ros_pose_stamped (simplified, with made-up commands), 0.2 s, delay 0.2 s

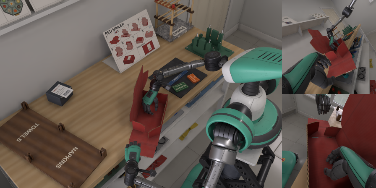R 503 34 22, -26 -6 -96, 29 95 -14, 20, tips 15 30 124, 21 64 125, 4 65 125, -12 65 121, -27 67 110. L 411 347 53, 26 -49 -83, -42 72 -55, 36, tips 15 -21 124, 21 -72 125, 4 -72 125, -13 -73 122, -28 -75 109. Base. Camera -58 1030 1330, 38 -59 -71, -84 -55 0
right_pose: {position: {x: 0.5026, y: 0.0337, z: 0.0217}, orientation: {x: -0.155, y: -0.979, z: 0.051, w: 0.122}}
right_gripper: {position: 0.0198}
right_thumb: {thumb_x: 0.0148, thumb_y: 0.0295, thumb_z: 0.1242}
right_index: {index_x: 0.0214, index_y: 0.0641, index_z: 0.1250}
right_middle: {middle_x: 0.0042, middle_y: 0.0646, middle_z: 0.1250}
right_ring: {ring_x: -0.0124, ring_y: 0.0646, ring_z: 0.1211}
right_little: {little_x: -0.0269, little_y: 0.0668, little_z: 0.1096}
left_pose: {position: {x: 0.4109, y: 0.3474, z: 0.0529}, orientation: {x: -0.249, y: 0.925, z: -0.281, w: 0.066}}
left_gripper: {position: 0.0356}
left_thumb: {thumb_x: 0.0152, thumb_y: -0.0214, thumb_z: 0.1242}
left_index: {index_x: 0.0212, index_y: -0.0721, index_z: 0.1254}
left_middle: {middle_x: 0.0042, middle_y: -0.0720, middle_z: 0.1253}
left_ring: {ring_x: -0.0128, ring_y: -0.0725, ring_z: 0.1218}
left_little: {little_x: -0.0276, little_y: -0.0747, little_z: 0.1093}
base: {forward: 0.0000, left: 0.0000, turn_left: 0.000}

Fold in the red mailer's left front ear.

right_pose: {position: {x: 0.4975, y: 0.0323, z: 0.0085}, orientation: {x: -0.151, y: -0.977, z: 0.061, w: 0.136}}
right_gripper: {position: 0.0231}
right_thumb: {thumb_x: 0.0146, thumb_y: 0.0296, thumb_z: 0.1242}
right_index: {index_x: 0.0214, index_y: 0.0641, index_z: 0.1249}
right_middle: {middle_x: 0.0031, middle_y: 0.0701, middle_z: 0.1291}
right_ring: {ring_x: -0.0136, ring_y: 0.0789, ring_z: 0.1248}
right_little: {little_x: -0.0274, little_y: 0.0669, little_z: 0.1095}
left_pose: {position: {x: 0.4001, y: 0.3262, z: 0.0570}, orientation: {x: -0.353, y: 0.918, z: -0.177, w: 0.047}}
left_gripper: {position: 0.0188}
left_thumb: {thumb_x: 0.0152, thumb_y: -0.0278, thumb_z: 0.1242}
left_index: {index_x: 0.0213, index_y: -0.0626, index_z: 0.1254}
left_middle: {middle_x: 0.0042, middle_y: -0.0633, middle_z: 0.1253}
left_ring: {ring_x: -0.0128, ring_y: -0.0632, ring_z: 0.1218}
left_little: {little_x: -0.0277, little_y: -0.0652, little_z: 0.1093}
base: {forward: 0.0000, left: -0.0001, turn_left: 0.000}
